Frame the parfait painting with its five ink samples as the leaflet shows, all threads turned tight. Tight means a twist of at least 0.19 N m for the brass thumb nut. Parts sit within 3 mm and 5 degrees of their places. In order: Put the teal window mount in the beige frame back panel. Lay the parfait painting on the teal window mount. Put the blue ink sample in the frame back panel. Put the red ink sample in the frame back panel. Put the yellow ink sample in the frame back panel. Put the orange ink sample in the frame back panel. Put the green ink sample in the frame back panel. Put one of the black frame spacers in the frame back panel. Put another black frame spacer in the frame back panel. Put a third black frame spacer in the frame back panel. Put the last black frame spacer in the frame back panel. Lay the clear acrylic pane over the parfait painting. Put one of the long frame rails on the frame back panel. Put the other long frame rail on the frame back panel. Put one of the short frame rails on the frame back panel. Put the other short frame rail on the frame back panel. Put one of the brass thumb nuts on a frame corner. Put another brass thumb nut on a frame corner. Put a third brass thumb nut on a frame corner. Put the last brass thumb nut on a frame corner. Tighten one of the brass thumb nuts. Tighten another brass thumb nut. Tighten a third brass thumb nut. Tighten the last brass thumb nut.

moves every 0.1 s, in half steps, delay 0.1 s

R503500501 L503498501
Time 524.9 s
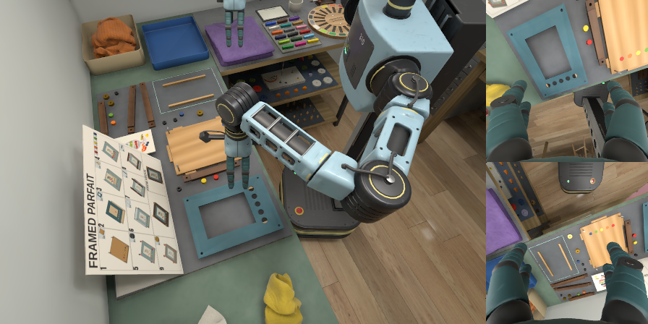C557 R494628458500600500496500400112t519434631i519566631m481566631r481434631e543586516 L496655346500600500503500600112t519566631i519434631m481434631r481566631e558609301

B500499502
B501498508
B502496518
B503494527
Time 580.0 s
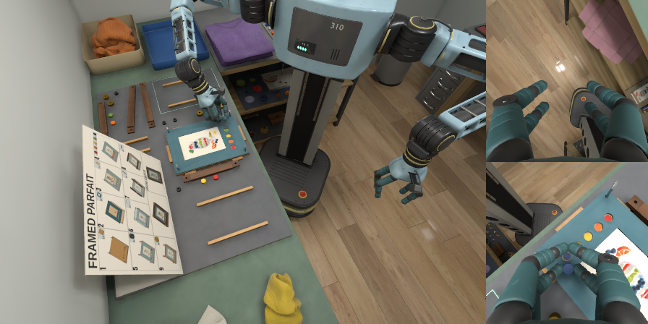C557 R480698427547587482464500407000t519495630i519509630m481517631r481487631e450614503 L606677334495598481404500527056t519536631i519464631m481464631r481536631e675613382

R503500501
hold
hold
hold
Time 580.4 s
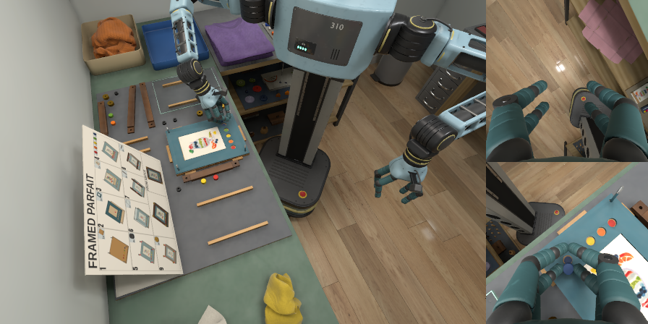C557 R481698427547587483465500406000t519495630i519509630m481517631r481487631e450614503 L606677334495598481404500527056t519536631i519464631m481464631r481536631e675613382

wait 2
R510508498
R520518496
R520520496
R513514499
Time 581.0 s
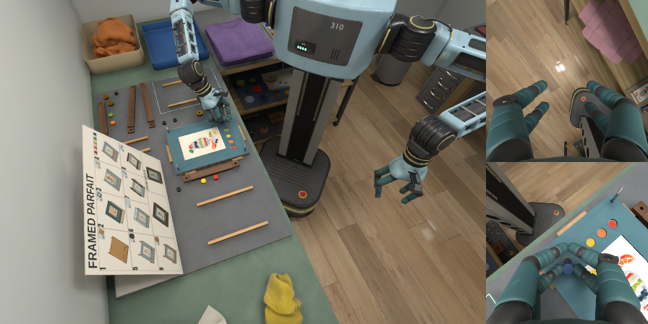C557 R482700426547587483465500406000t519495630i519509630m481517631r481487631e449614501 L606677334495598481404500527056t519536631i519464631m481464631r481536631e675613382

R505508502
R501504502
hold
hold
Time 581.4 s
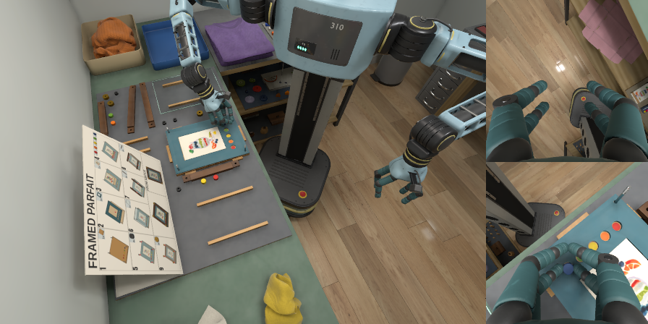C557 R483702426547587483465500406000t519495630i519509630m481517631r481487631e449614500 L606677334495598481404500527056t519536631i519464631m481464631r481536631e675613382

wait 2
Rt500497500i500501500m500497499r500502499
Rt500489501i500508501m500501500r500496500
Rt500485501i500511501m500504500r500493500
Rt500487501i500511501r500493500
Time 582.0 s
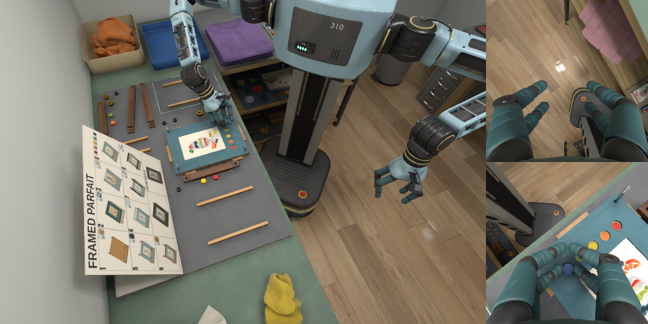C557 R483702426547587483465500406011t519487631i519514631m481518631r481484631e449614500 L606677334495598481404500527056t519536631i519464631m481464631r481536631e675613382

hold
Rt500497500
hold
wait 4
R501488502t500501500i500499500m500499500r500501500
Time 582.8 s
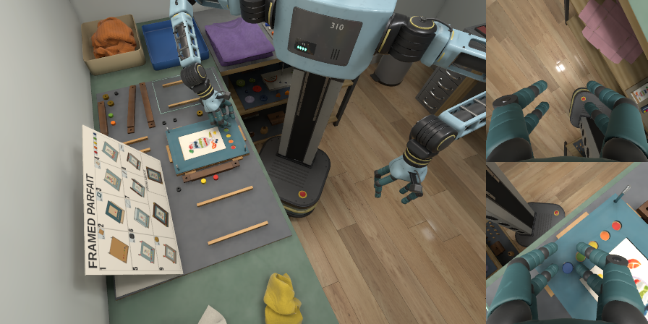C557 R483702426547587483465500406026t519479631i519521631m481521631r481479631e449614500 L606677334495598481404500527056t519536631i519464631m481464631r481536631e675613382

R501478497500502500500
R499470477501510502500
R496474450502520504500
R491480411503536507500
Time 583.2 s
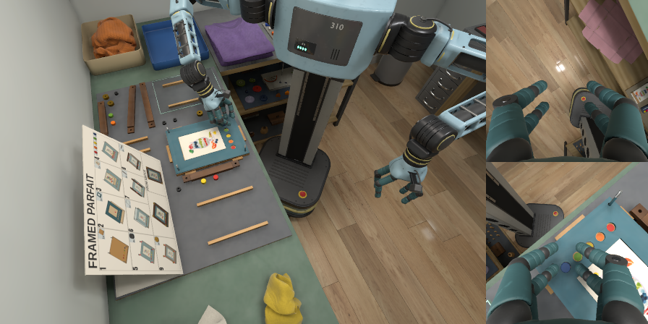C557 R483698422545587481461500408024t519480631i519520631m481520631r481480631e448614500 L606677334495598481404500527056t519536631i519464631m481464631r481536631e675613382

R486488378504550509500
R485492355506558508500e460506382
R484496346506562510500
R482498347506564510500
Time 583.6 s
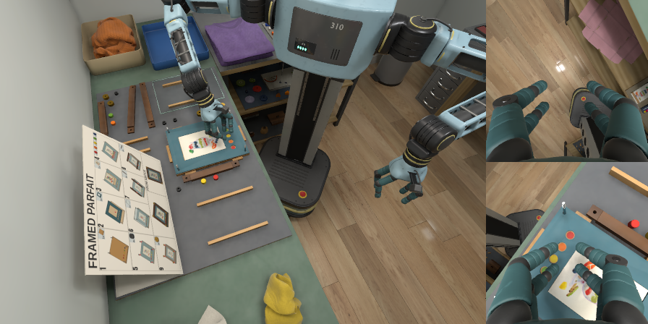C557 R480696400534590473435501424024t519480631i519520631m481520631r481480631e442616482 L606677334495598481404500527056t519536631i519464631m481464631r481536631e675613382

R483500349506564510500
R482502354506562508500
R483504360506558508500e515504364
R487510384505548507500e521502383
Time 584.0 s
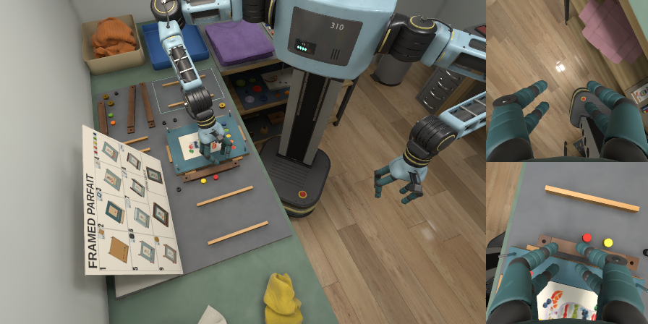C557 R477697374518593468412501452024t519480631i519520631m481520631r481480631e442616458 L606677334495598481404500527056t519536631i519464631m481464631r481536631e675612382

R490512413504536505500
R493510451
R496504480501510502500
R497500497498504501500
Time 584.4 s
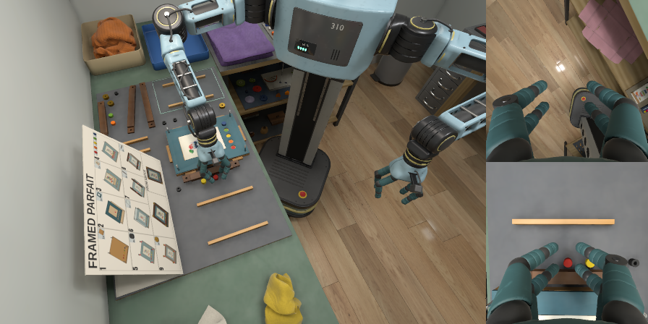C557 R476699362512594468406500467024t519480631i519520631m481520631r481480631e445617446 L606677334495598481404500527056t519536631i519464631m481464631r481536631e675613383

R499500503
hold
hold
hold
hold
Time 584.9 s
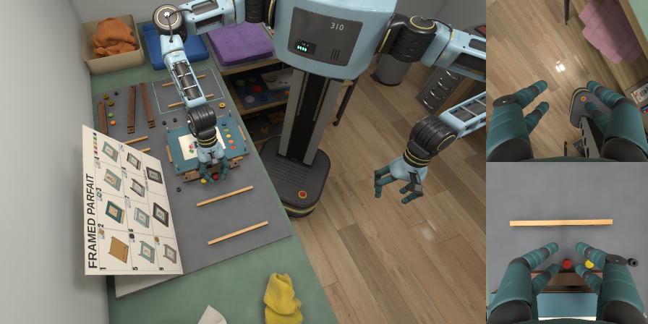C557 R476699362511594467405500468024t519480631i519520631m481520631r481480631e445617447 L606677334495598481404500527056t519536631i519464631m481464631r481536631e675613382

R500516504
R500532506
R500542506
R500536504
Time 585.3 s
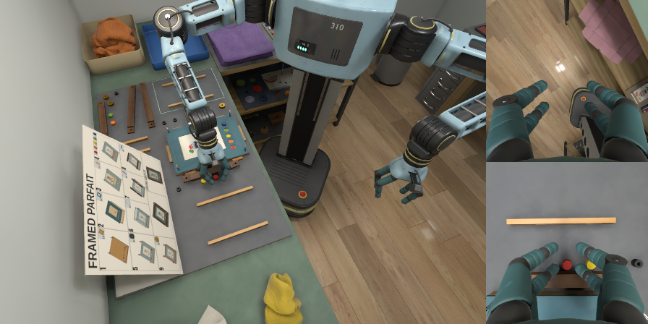C557 R476703363511594468405500467024t519480631i519520631m481520631r481480631e445619446 L606677334495598481404500527056t519536631i519464631m481464631r481536631e675613382

R501524502
R501512502
hold
R499500503
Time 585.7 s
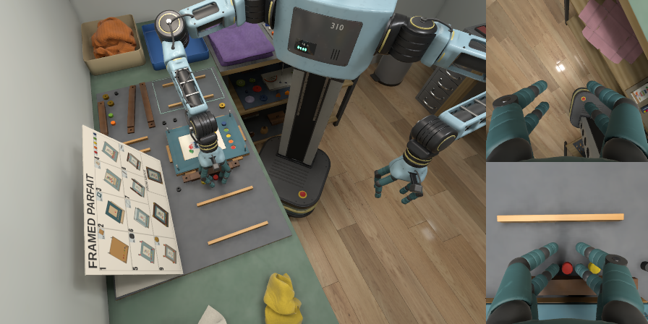C557 R476706363511594467405500467024t519480631i519520631m481520631r481480631e446620445 L606677334495598481404500527056t519536631i519464631m481464631r481536631e675613382

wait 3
Rt500506500i500494500m500495500r500505500
hold
Rt500506500i500494500r500505500
Rt500506500i500494500m500495500r500505500
